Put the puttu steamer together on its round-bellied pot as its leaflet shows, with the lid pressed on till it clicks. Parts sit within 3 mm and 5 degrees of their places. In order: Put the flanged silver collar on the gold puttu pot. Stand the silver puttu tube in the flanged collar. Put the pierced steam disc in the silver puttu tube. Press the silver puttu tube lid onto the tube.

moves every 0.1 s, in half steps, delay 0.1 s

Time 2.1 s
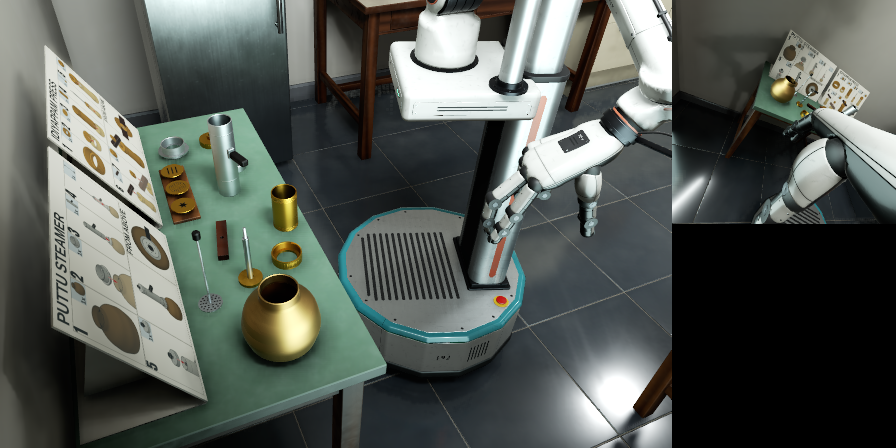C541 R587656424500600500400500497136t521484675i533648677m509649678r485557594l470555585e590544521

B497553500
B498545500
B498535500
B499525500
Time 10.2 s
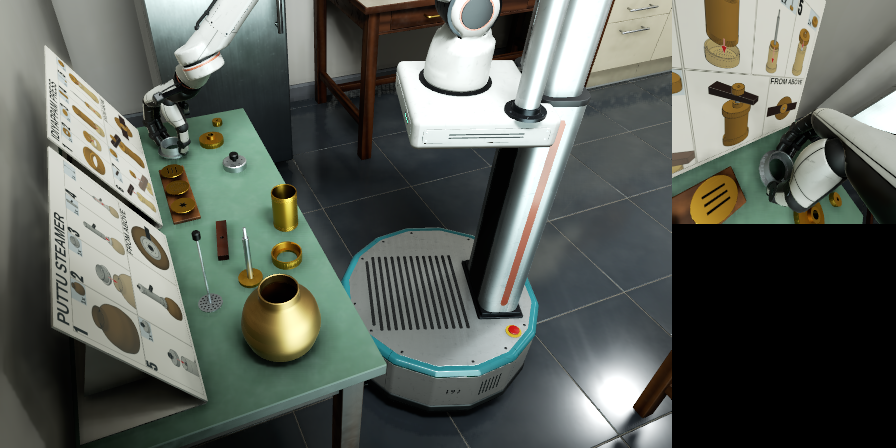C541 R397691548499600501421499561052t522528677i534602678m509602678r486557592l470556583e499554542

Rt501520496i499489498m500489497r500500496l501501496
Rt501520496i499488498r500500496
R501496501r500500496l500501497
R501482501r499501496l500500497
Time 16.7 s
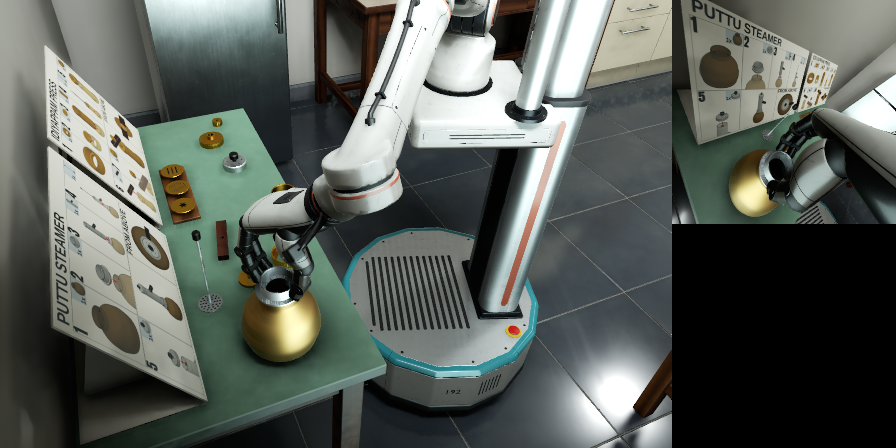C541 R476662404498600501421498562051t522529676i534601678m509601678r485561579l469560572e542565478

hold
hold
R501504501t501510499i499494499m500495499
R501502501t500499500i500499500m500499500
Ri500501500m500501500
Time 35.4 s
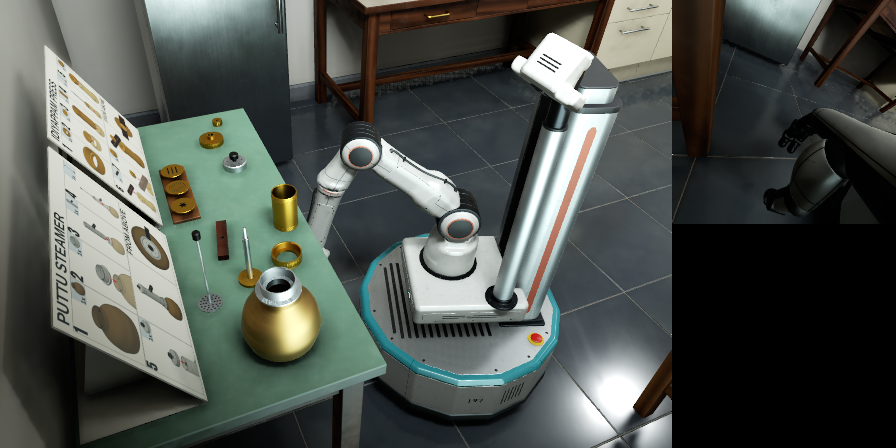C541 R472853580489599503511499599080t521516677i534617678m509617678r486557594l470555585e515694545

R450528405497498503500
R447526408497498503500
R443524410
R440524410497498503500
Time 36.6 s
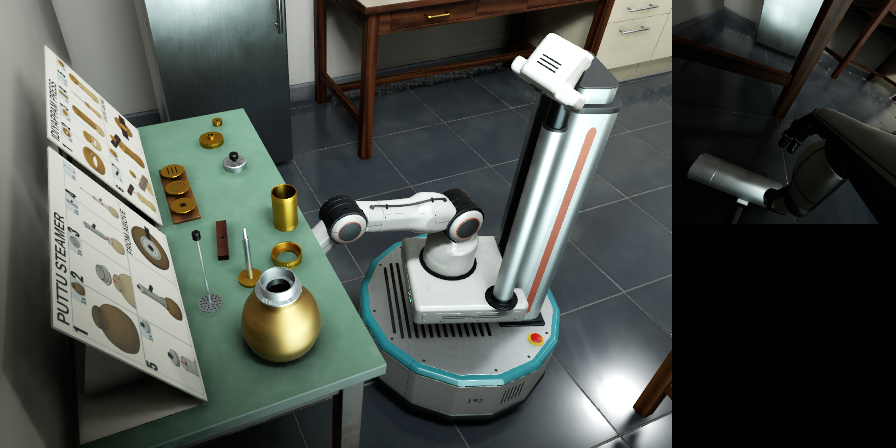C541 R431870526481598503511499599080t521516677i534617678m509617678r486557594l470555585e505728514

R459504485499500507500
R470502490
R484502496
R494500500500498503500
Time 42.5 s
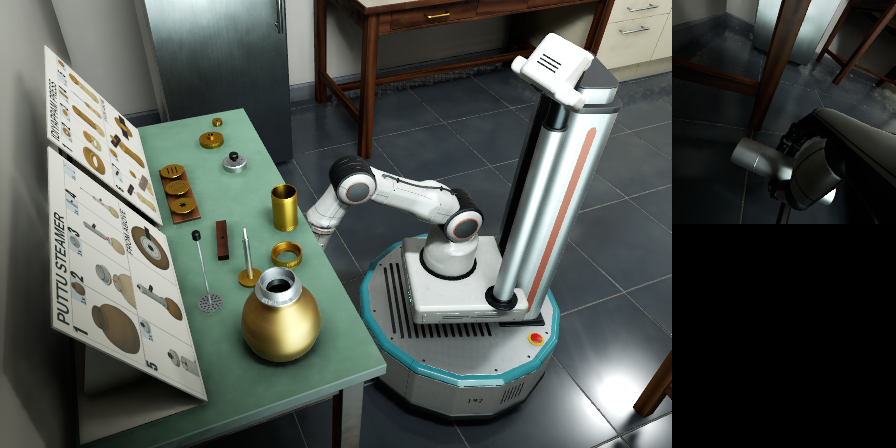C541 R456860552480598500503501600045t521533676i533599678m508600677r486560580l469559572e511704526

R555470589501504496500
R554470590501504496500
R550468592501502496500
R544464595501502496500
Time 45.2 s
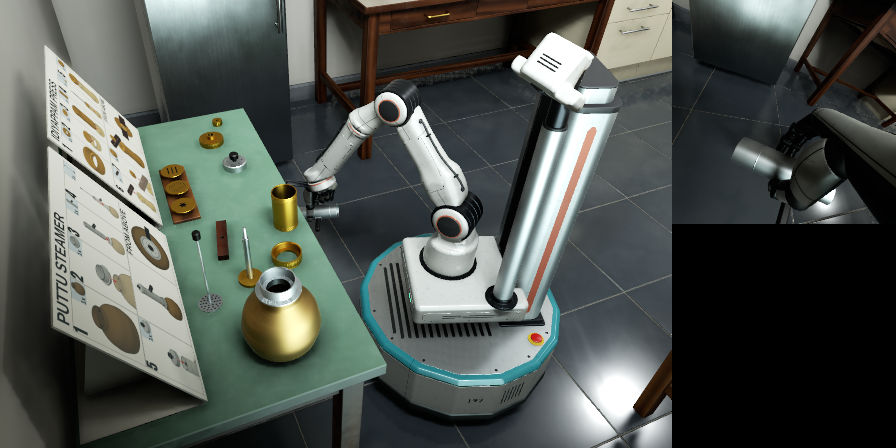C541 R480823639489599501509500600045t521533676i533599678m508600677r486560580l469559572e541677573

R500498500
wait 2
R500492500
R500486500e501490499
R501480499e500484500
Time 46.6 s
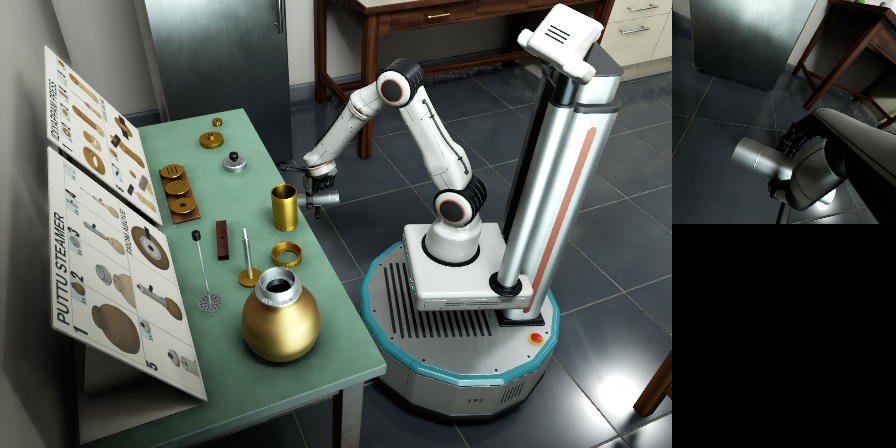C541 R480806639489599501509500600045t521533676i533599678m508600677r486560580l469559572e541662572

R500456500e500460500
R500458500e500460500
R501458499e500460500
R501458499e499460501
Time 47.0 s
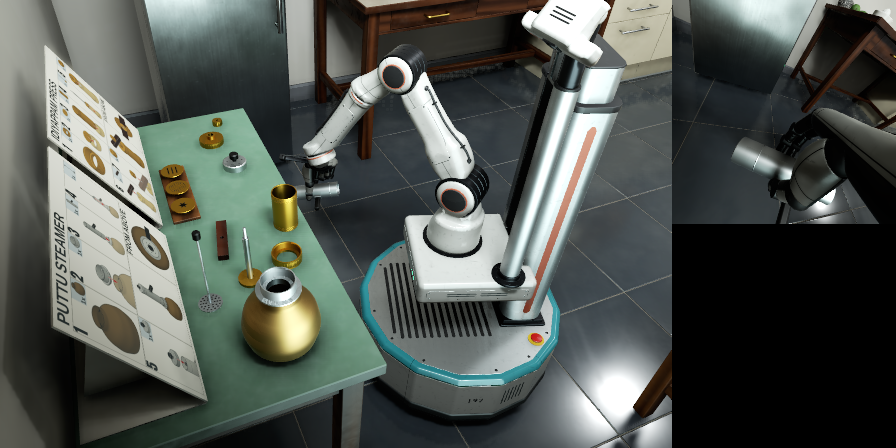C541 R479797639489599501509500600045t521533676i533599678m508600677r486560580l469559572e542653572

R500456500e499458501
R500454500e500458500
R501452499e501458499
R501456499e500458500
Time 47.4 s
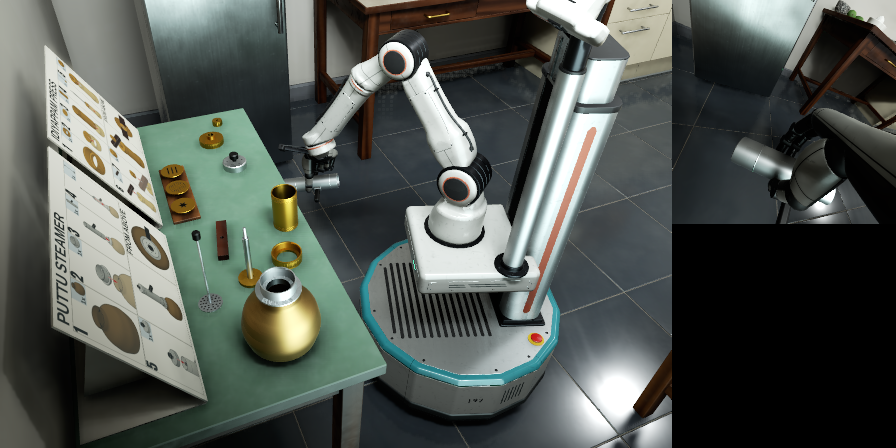C541 R479788639489599501509500600045t521533676i533599678m508600677r486560580l469559572e542644572

R500456500e500458500
R501456501e500458500
R503456500e500458500
R501456499e500458500
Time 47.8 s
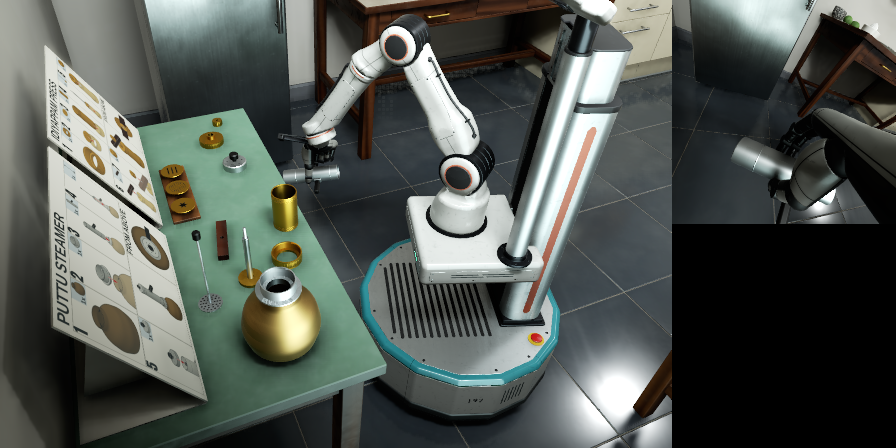C541 R479778639489599501509500600045t521533676i533600678m508600677r486560580l469559572e542634572

R501456499e500458500
R500452500e501456499
R500454500e500458500
R500452500e501456499
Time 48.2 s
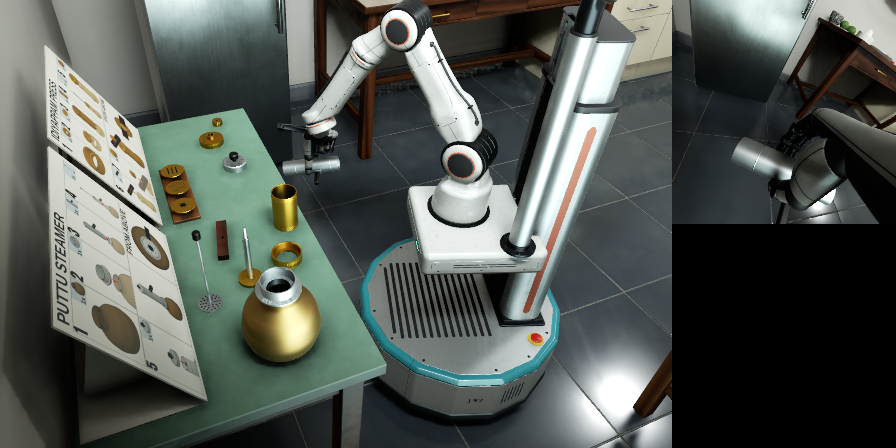C541 R479769639489599501509500600045t521533676i533599678m508600677r486560580l469559572e542625572

R501456499e500458500
R501458499e500460500
R501456499e501458499
R501456499e500458500
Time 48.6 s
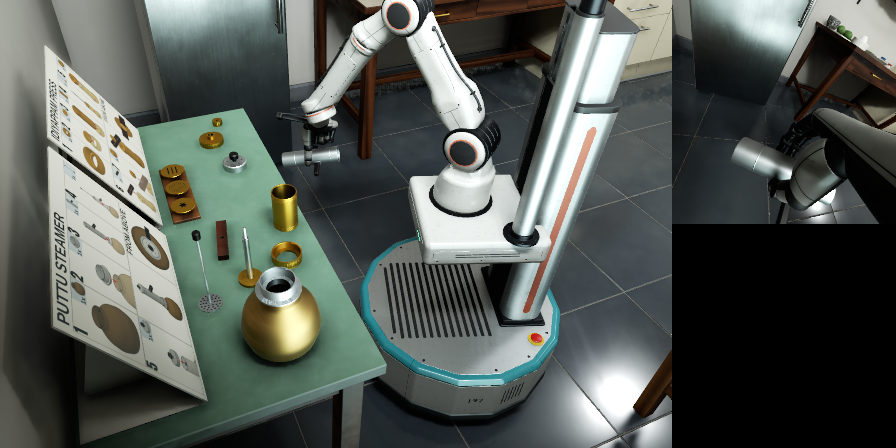C541 R479760639489599501509500600045t521533676i533599678m508600677r486560580l469559572e542616572

R503456500e500458500
R501454501e500458500
R500454500e501458499
R501458499e500460500
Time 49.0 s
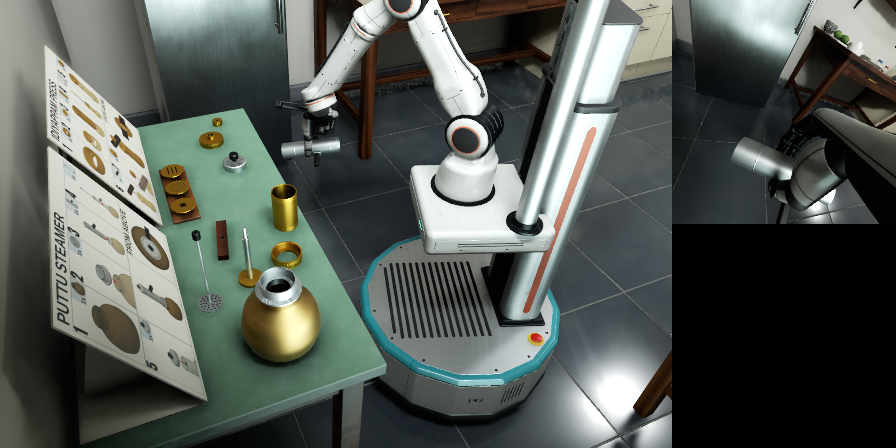C541 R479751639489599501509500600045t521533676i533600678m508600677r486560580l469559572e542607572

R501456499e501458499
R501456499e500458500
R500454500e500458500
R501456499e500458500
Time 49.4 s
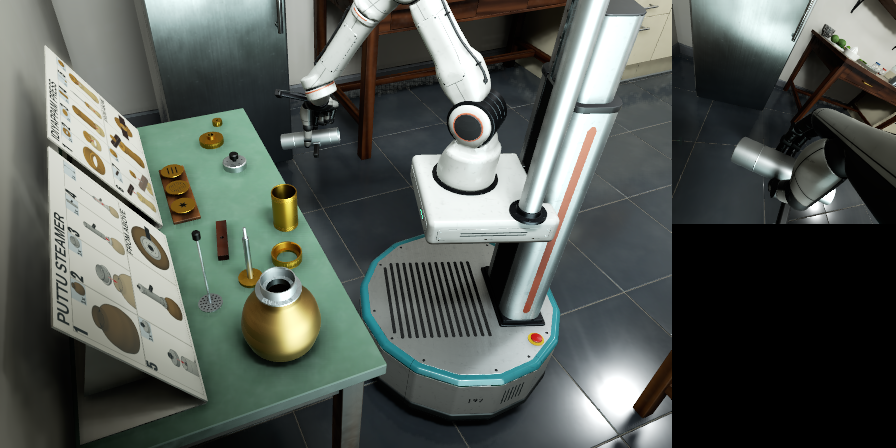C541 R479742639489599501509500600045t521533676i533599678m508600677r486560580l469559572e542598572

R503456500e500458500
R503456500e500458500
R501456499e500458500
R501456499e500458500
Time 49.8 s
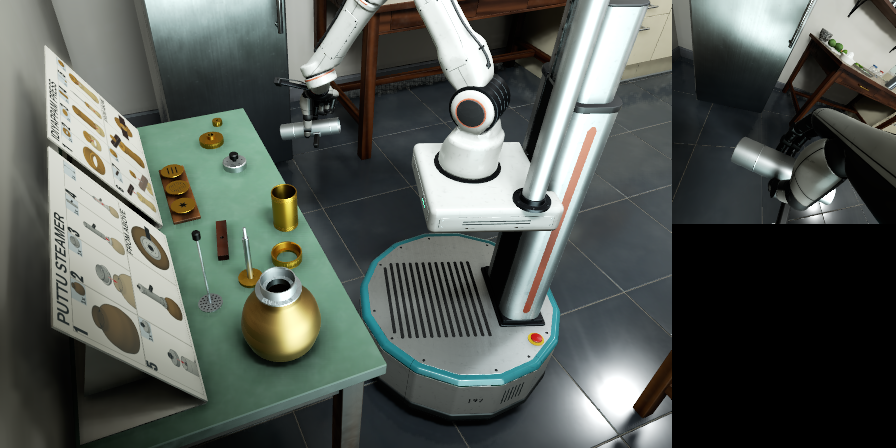C541 R479733639489599501509500600045t521533676i533599678m508600677r486560580l469559572e542589572

R500458500e499460501
R500466500e494464503
R501472499e494470503
R501478499e499480501
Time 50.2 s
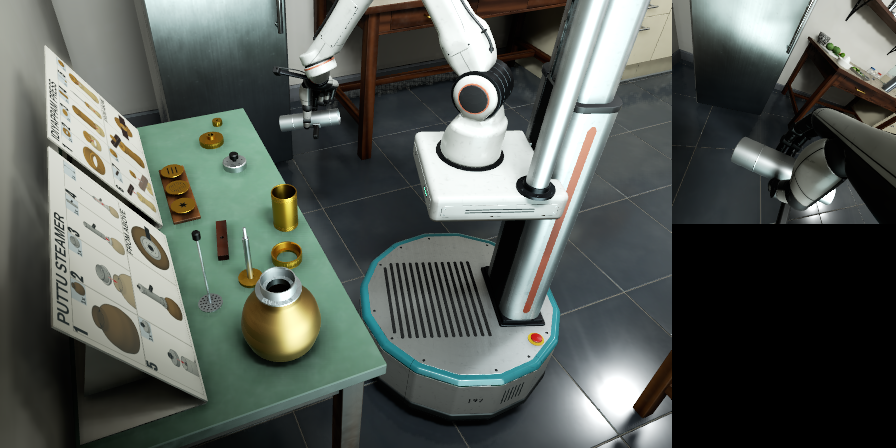C541 R479725639489599501509500600045t521533676i533599678m508600677r486560580l469559572e541580573

R503484500e500488500
R503490500
hold
hold
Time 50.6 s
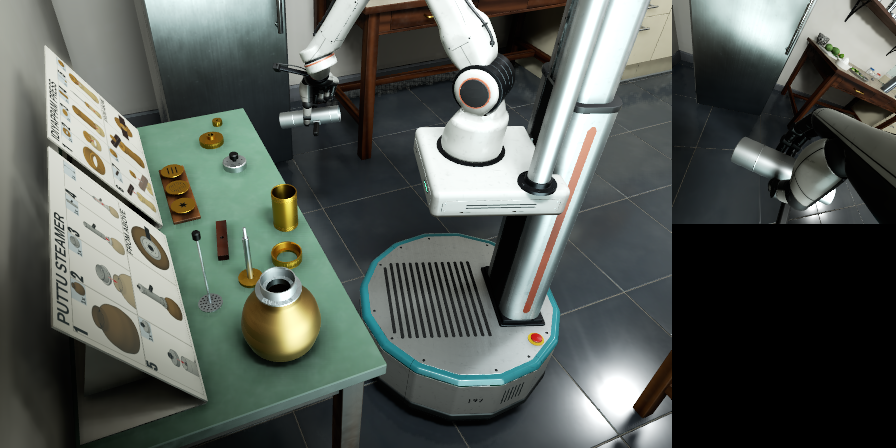C541 R479723639489599501509500600045t521533676i533599678m508600677r486560580l469559572e540577573

R501494499
R501486499e501490499
R501474499e500478500
R501464499e500466500
R501454499e501458499
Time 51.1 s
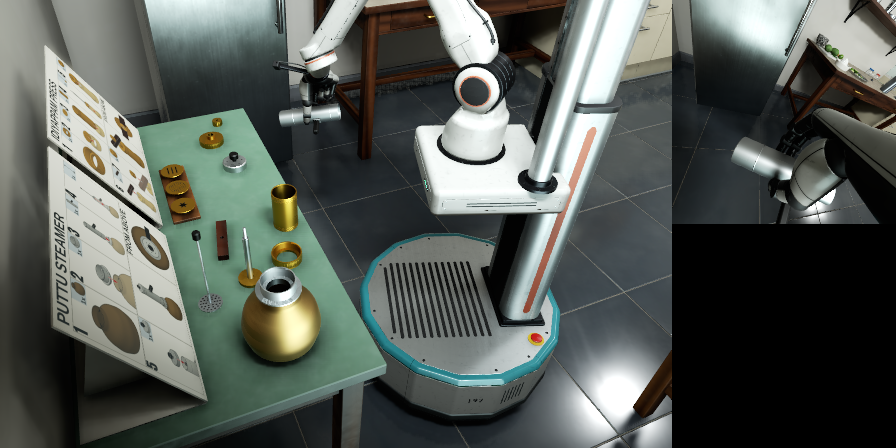C541 R479721639489599501509500600045t521533676i533599678m508600677r486560580l469559572e541575573

R501446499e506454497
R501446499e506454497
R503450500e504456499
R501454501e501458499
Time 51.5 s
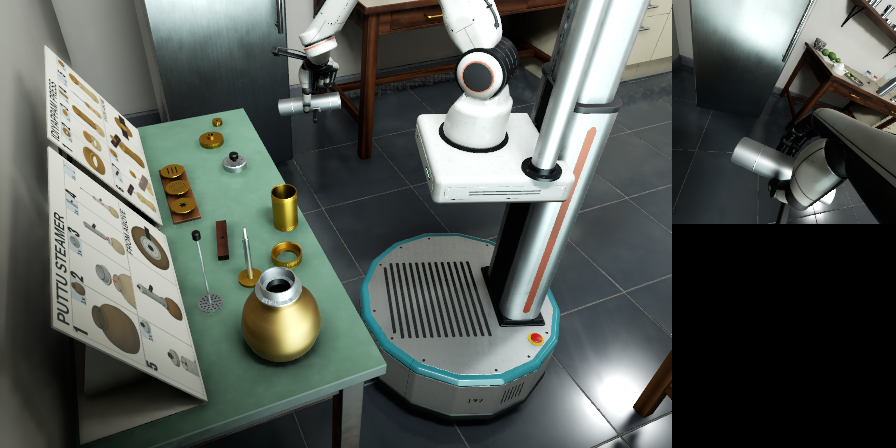C541 R479710639489599501509500600045t521533676i533599678m508600677r486560580l469559572e542565572

R500458500e500462500
R501458499e500460500
R501456499e500458500
R501456499e500458500
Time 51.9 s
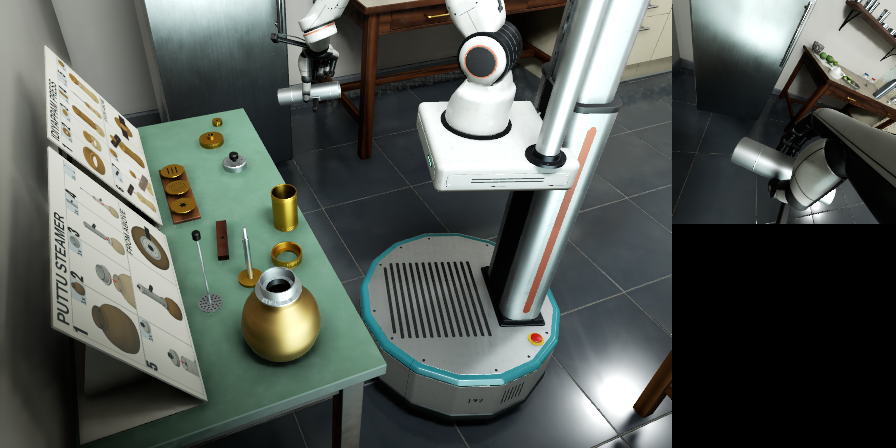C541 R479701639489599501509500600045t521533676i533599678m508600677r486560580l469559572e542556572

R501456499e500458500
R501456499e500458500
R503454500e500458500
R503454500e500458500
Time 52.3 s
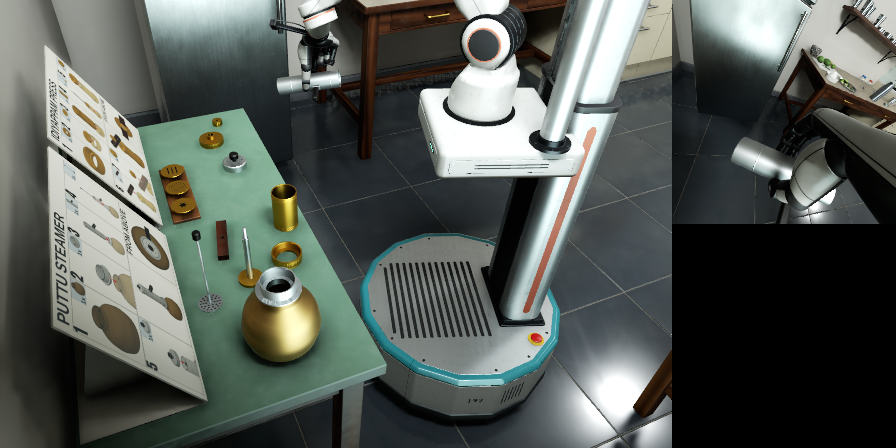C541 R479692639489599501509500600045t521533676i533599678m508600677r486560580l469559572e542547572

R501456499m500486496e500458500
R501460499e499460501
R501466499e494464503
R501476499e494474503
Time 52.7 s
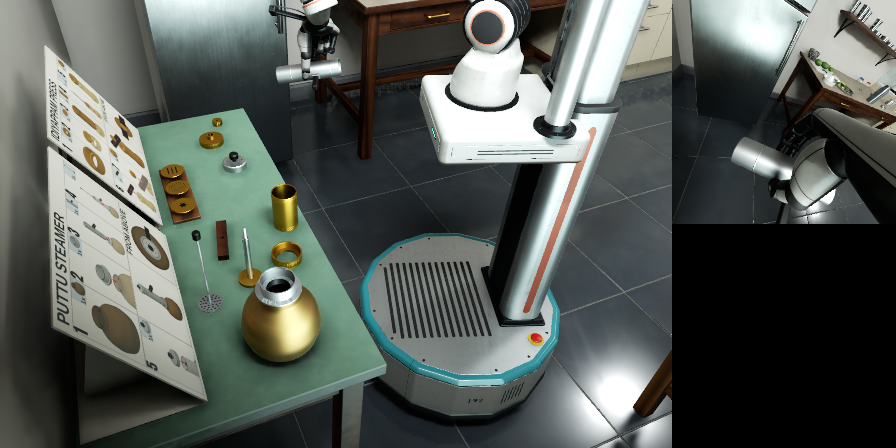C541 R479683639489599501509500600045t521533676i533599678m509600678r486560580l469559572e541538572

hold
hold
hold
R503494500
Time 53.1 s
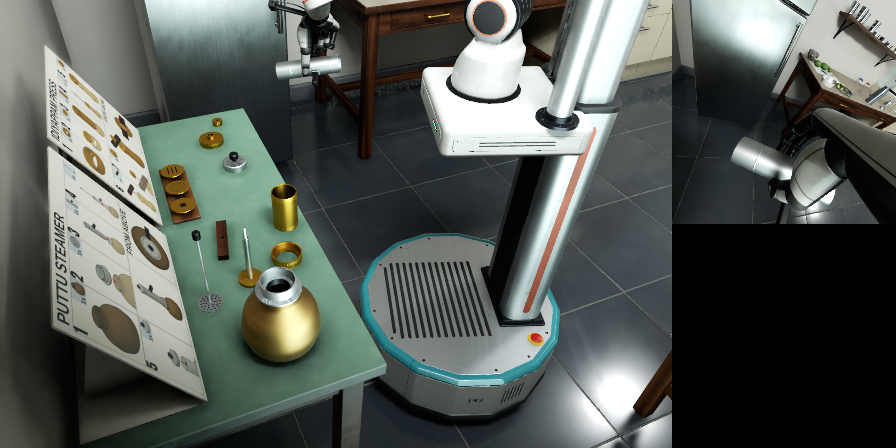C541 R479681639489599501509500600045t521533676i533599678m509600678r486560580l469559572e540534573

hold
R501494496
R500488480503496497500
R498478459507492496500
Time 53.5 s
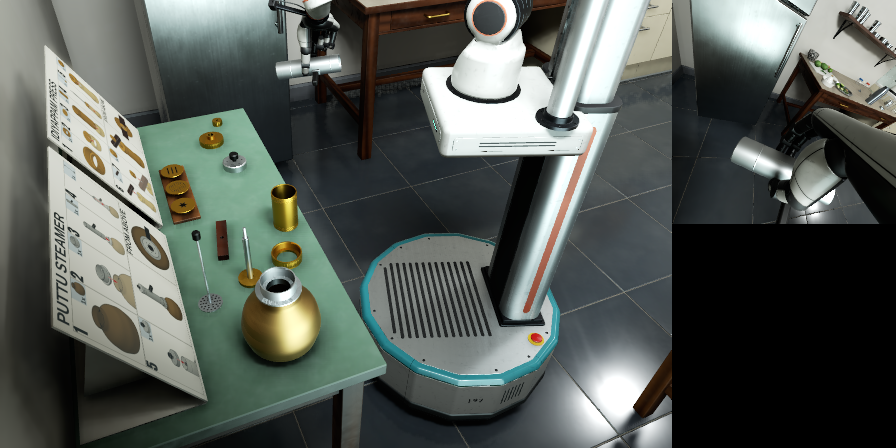C541 R479680638489599501509500600045t521533676i533600678m509600678r486560580l469559572e541534573

R493466434511486497500
R491458415516482496500
R491454404517478494500
R493454400517476494500
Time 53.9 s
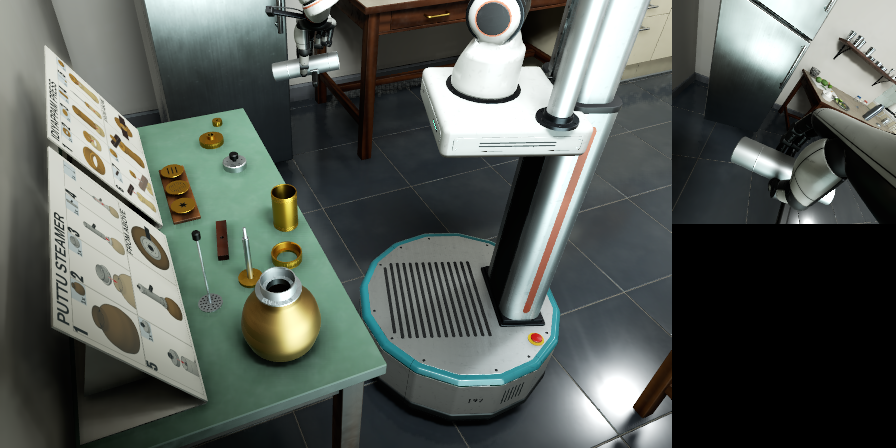C541 R478673624492599511498489599045t521533676i533599678m509600678r486560580l469559572e543530564

R491452398516476493500
R490454400516478493500
R490454400517478491500
R491454398517476491500
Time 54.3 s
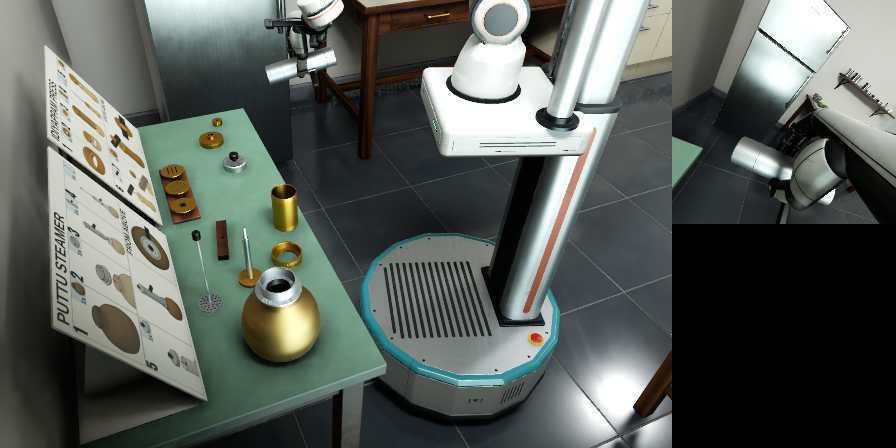C541 R475663602494597524480476595045t521533676i533599678m509600678r486560580l469559572e550525551

R493454397516476493500
R494456398516476493500
R494458398517476491500
R494462398517476491500
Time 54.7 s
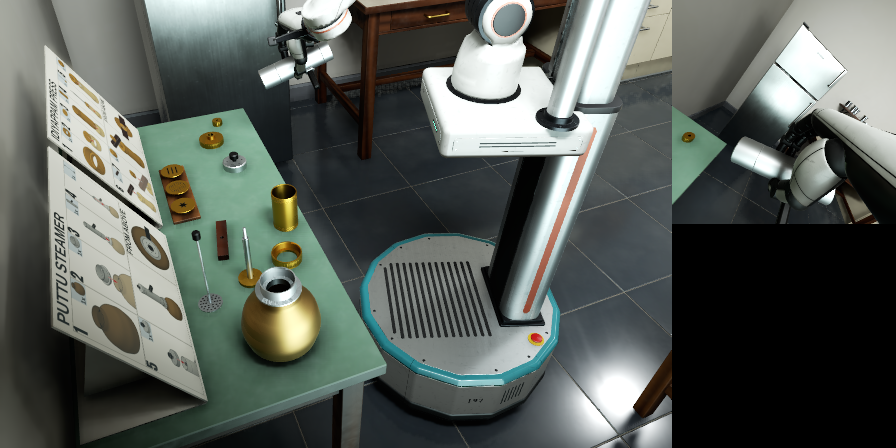C541 R473652580493593537462463585045t521533676i533599678m509600678r486560580l469559572e556522542

R495464397516476490500
R498464394517474491500
R500466395517474491500
R501468397517476491500
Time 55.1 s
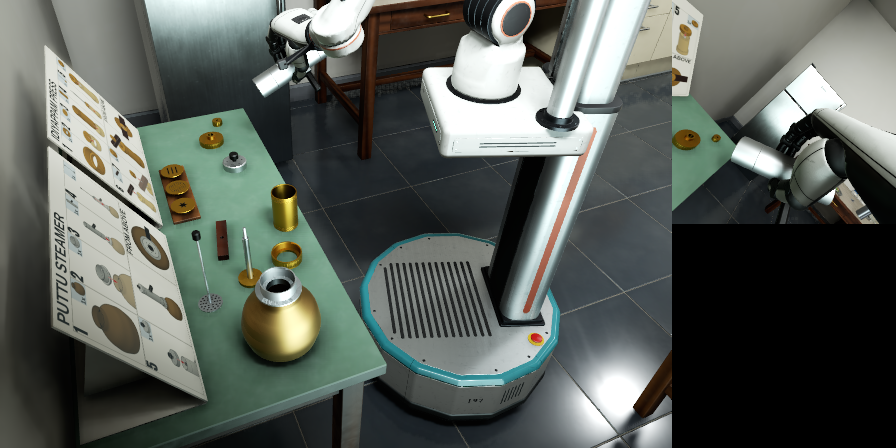C541 R472644558490587549445454570045t522533676i533599678m509600678r486560580l469559572e559522534

R503472395517476491500
R505474395518474490500
R505476395520474491500
R508476395520474491500
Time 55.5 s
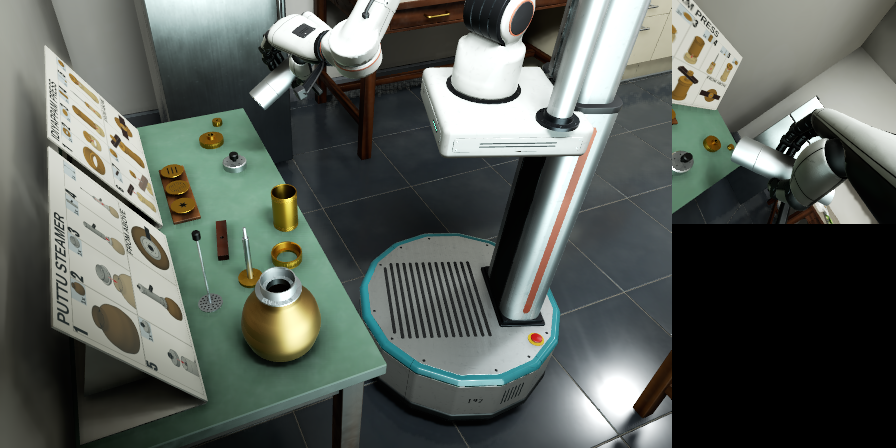C541 R473637535485579559431449551045t522533676i533599678m509600678r486560580l469559572e561523526

R508478392520472491500
R511482392518474490500
R511484392520474491500
R512484394520474491500
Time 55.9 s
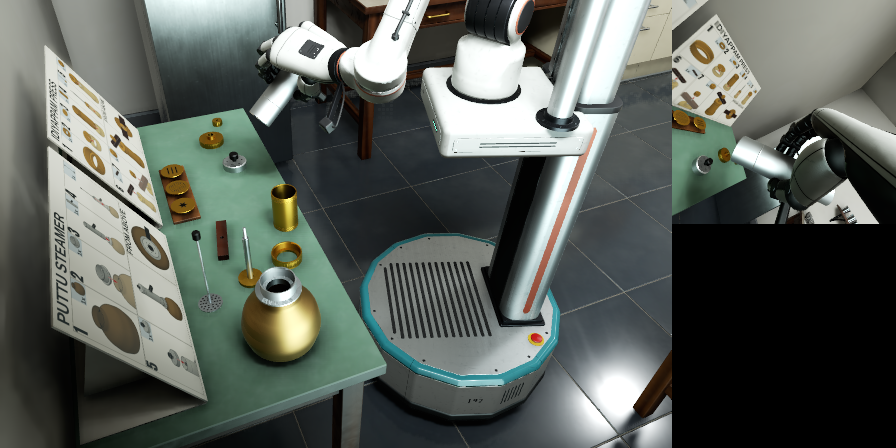C541 R474633512476570567420447528045t522533676i533599678m509600678r486560580l469559572e562525517

R514484395521472490500
R514484395521472490500
R511482395520472491500
R511484395520472491500
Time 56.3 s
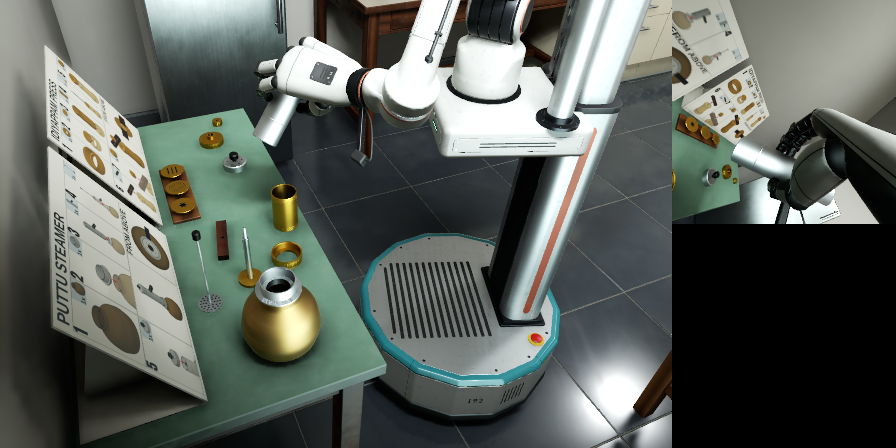C541 R476629488466560572414449502045t522533676i533599678m509600678r486560580l469559572e563528508

R514484395520474491500
R514484395520474491500
R511486395520472491500
R510488397523470491500
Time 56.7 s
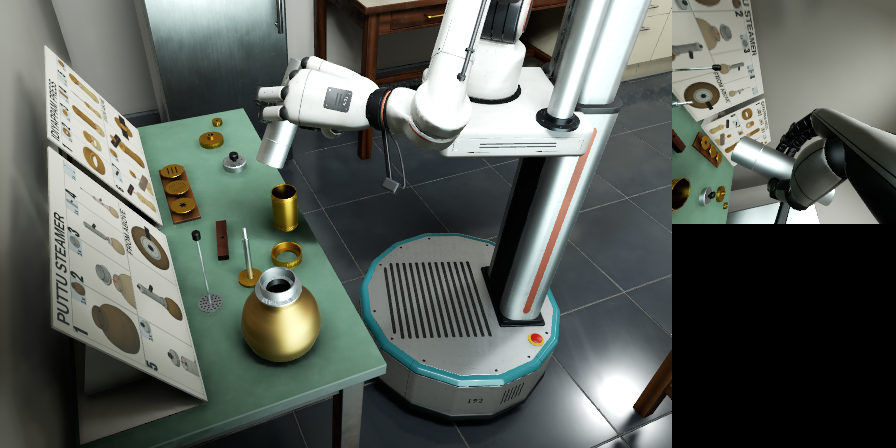C541 R478625465455551574413457477045t522533676i533599678m509600678r486560580l469559572e566532500

R508490398523470491500
R508494401520470491500
R507496402520470491500
R504500405521470493500
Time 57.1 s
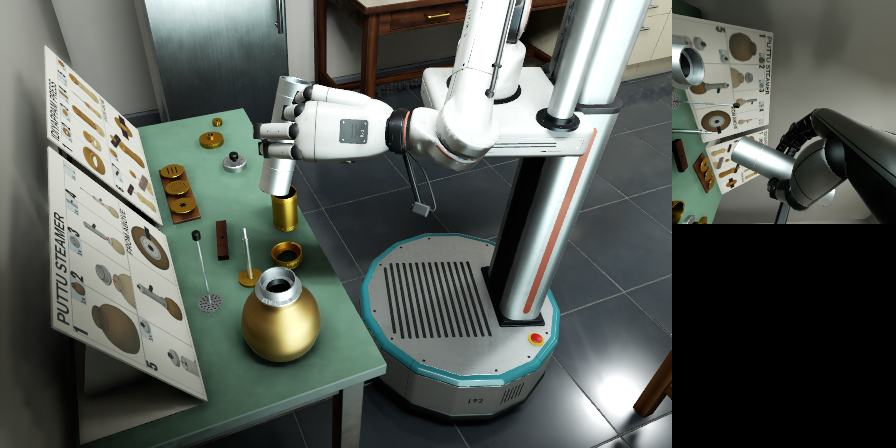C541 R479623443443542571418468452045t522533676i533599678m509600678r486560580l469559572e568536493

R501502405523470491500
R500504409520470491500
R500506409520470491500
R498510411521470493500
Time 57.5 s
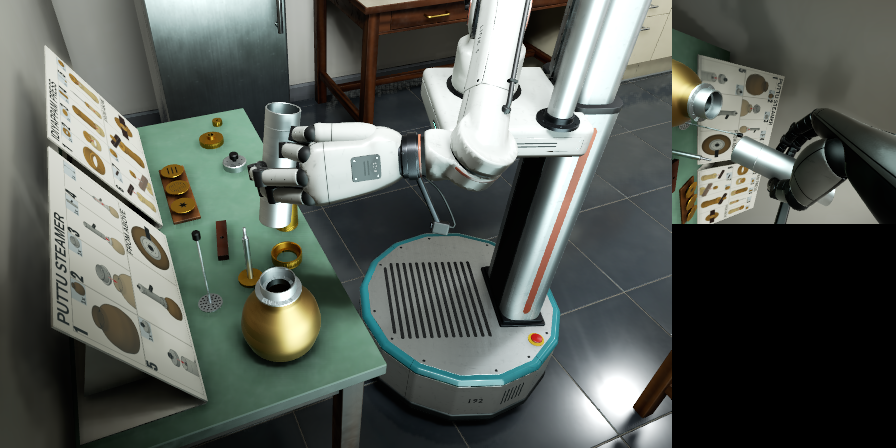C541 R479624421431534564429483432045t522533676i533600678m509600678r486560580l469559572e569541486

R498514419518472493500
R498520434516476493500
R498530456510482496500
R499536479503490497500t500530492
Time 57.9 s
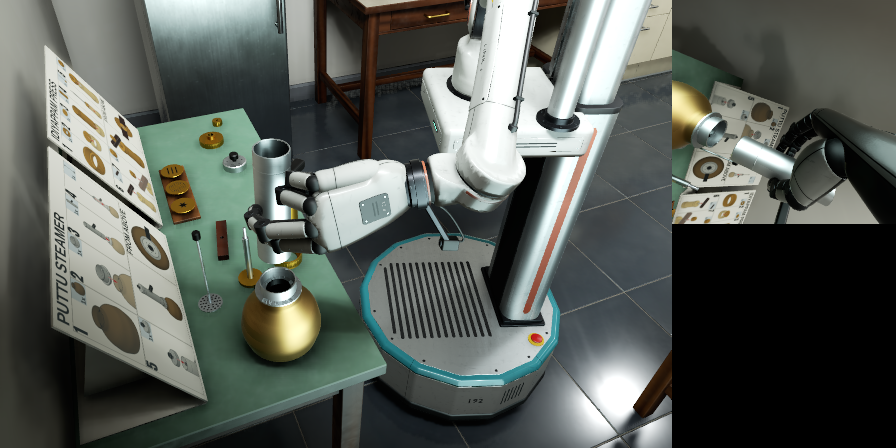C541 R478627404422529556441497419045t522533676i533600678m509600678r486560580l469559572e569547481

R499532496
R499520501
R500510503500498500500
hold
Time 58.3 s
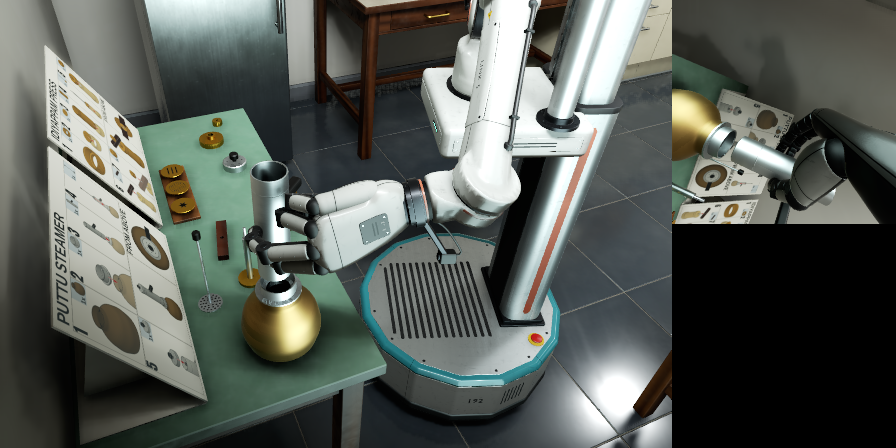C541 R478634403421529554443498418045t522533676i533599678m509600678r486560580l469559572e568550478

hold
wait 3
R501496504
R500496506
hold
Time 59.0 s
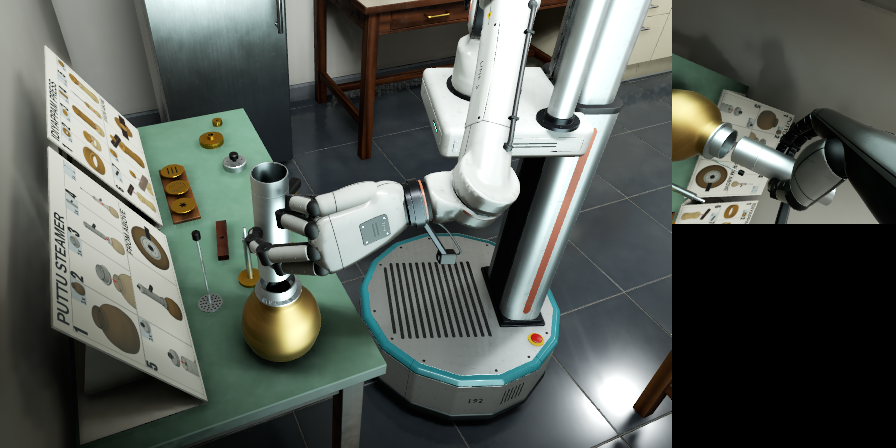C541 R478634403421529553444498417045t522533676i533599678m509600678r486560580l469559572e568550478

hold
R501496501
R501500501501500499500
R503504500
R503508500501500499500
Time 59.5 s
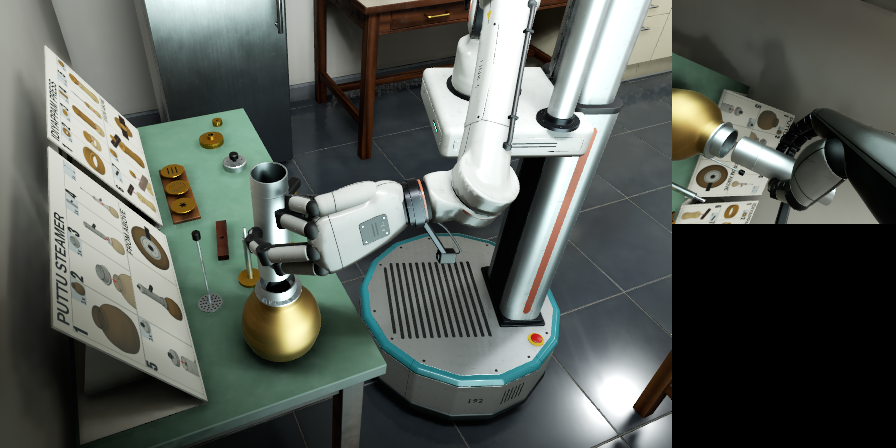C541 R478634403421529553444499417045t522533676i533599678m509600678r486560580l469559572e568550478

R503508500501500499500
R501508501501500499500
R500508500501500499500
R500508500
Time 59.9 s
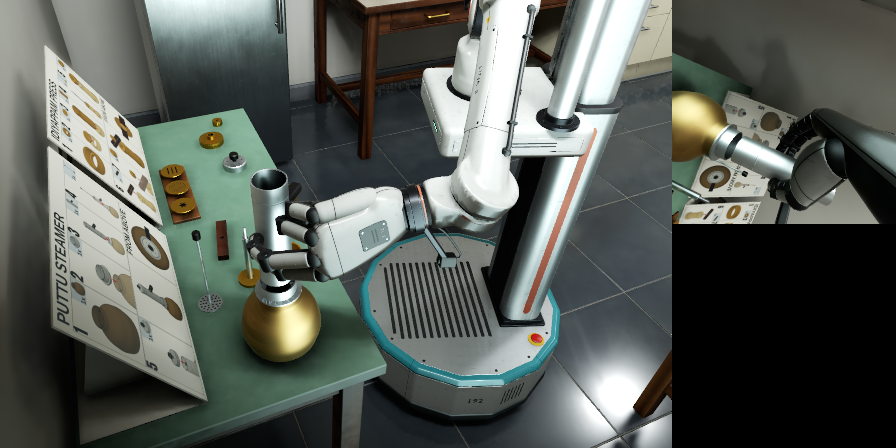C541 R478637402421529554444500417045t522533676i533599678m509600678r486560580l469559572e568552477

R501508501
R503508503
R503508503
R500508503
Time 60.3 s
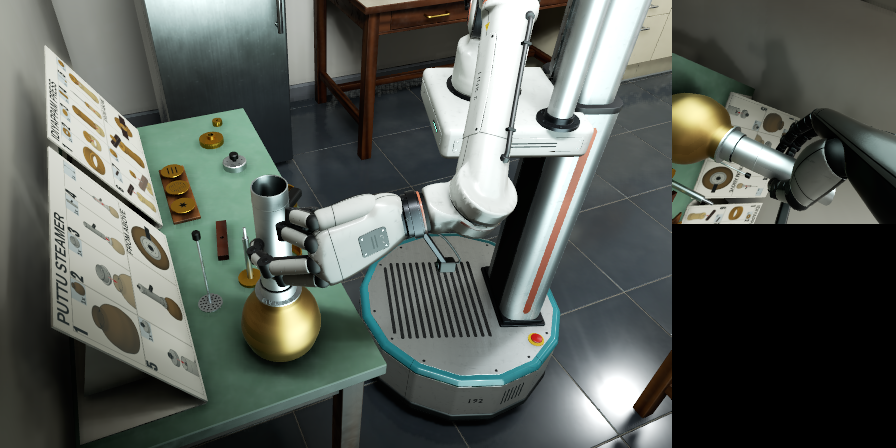C541 R478639402421529554444501417045t522533676i533599678m509600678r486560580l469559572e567553476

R500508503
R500508503
R501508501
R501508501
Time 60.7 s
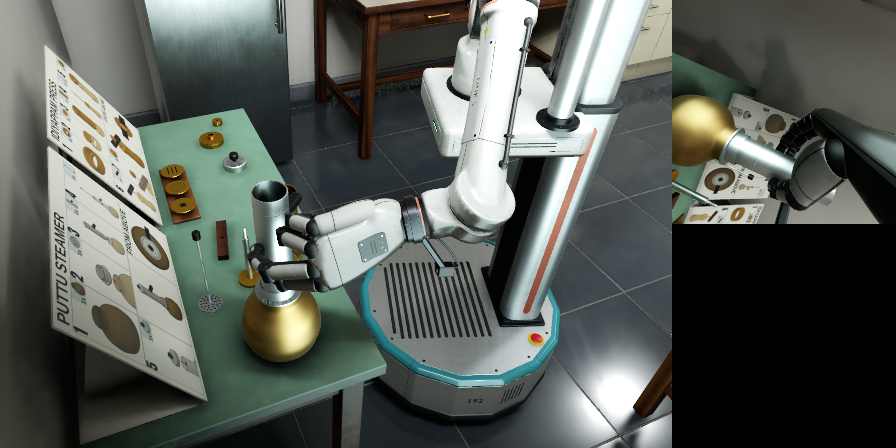C541 R478642402421529554444501417045t522533676i533599678m509600678r486560580l469559572e567554475

R501508501
R501508504
R501508504
R501506501
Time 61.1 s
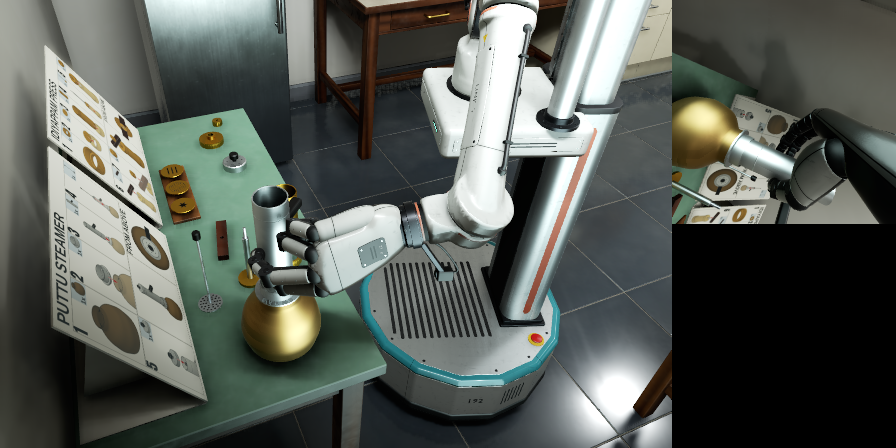C541 R478644402421529554444500417045t522533676i533599678m509600678r486560580l469559572e567555475

R501504501
R500498503
hold
hold
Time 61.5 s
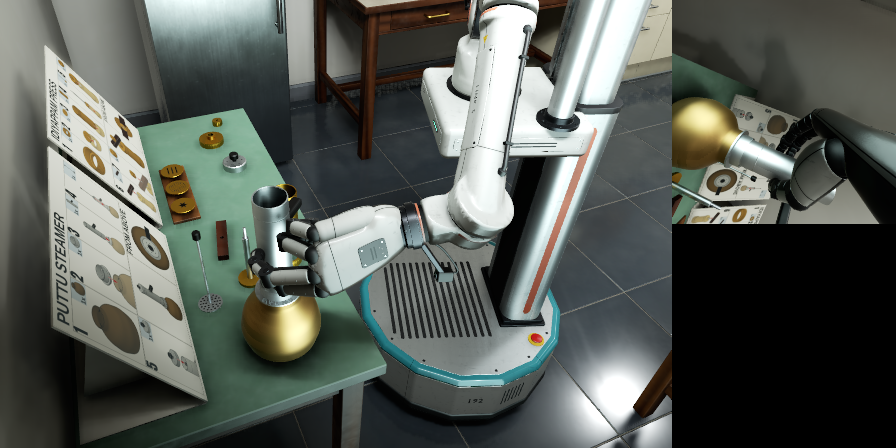C541 R478644402421529554444500417045t521533676i533599678m509600678r486560580l469559572e567556474

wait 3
Rt501517497i500492499m500492498
R503498503t500502500i500499500m500499500
Rt500499500i500501500m500501500
R503500500t500499500i500502500m500502500
R511498494t500499500i500502500m500502500
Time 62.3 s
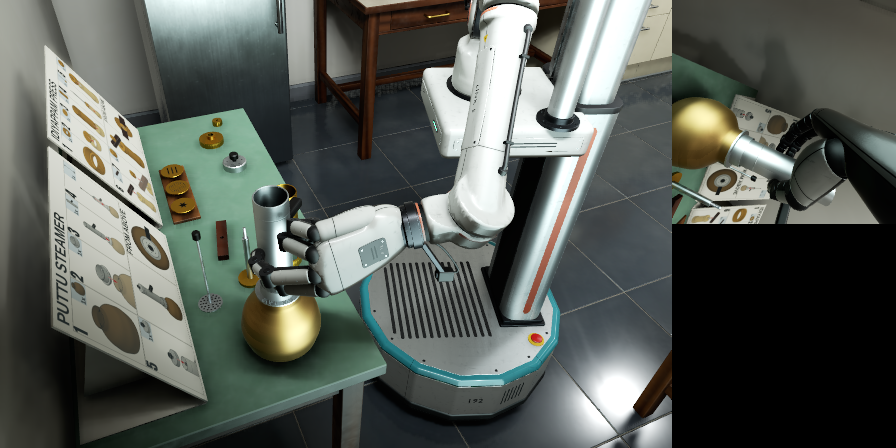C541 R478644402421529554444500417048t521531677i533601678m509601678r486560580l469559572e567556474

R524496487t500498500i500502500m500502500
R538494476t500493500i500507500m500507500r500498503l500499502
R549492467t500493500i500507500m500507500r500499505l501497508
R556476463r500499505l500498505
